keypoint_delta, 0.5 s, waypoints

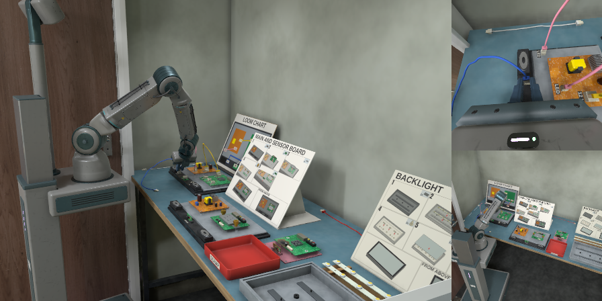R -226 558 1995, -28 74 61, 91 0 42, 14. Base. Camera 1431, 0 23 97, 100 0 0

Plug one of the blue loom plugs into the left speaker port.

R500516500512500506488500494 B500500500
